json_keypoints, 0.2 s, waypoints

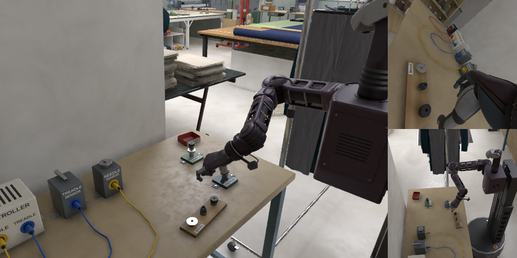R 409 98 103, 20 -4 -98, 68 73 11, 41, tips 13 1 101, 12 72 97, 5 36 63, -8 34 55, -18 33 50. Base. Camera -49 740 667, 57 -69 -44, -76 -64 2
{"arm": {"points": [385.0, 102.2, 220.9, 388.1, 75.6, 100.0, 429.2, 119.6, 106.6], "thumb": [12.6, 0.9, 101.3], "index": [12.3, 71.7, 96.6], "middle": [5.2, 36.4, 62.7], "ring": [-8.3, 34.0, 55.3], "little": [-17.6, 32.7, 49.8]}, "base": [0.0, 0.0, 0.000]}

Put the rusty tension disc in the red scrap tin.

{"arm": {"points": [394.4, 79.4, 221.3, 395.2, 64.2, 99.7, 433.6, 94.8, 106.2], "thumb": [12.6, 10.9, 90.3], "index": [12.3, 68.7, 91.6], "middle": [5.2, 36.4, 62.5], "little": [-17.3, 32.8, 49.9]}, "base": [0.0, -0.1, 0.000]}
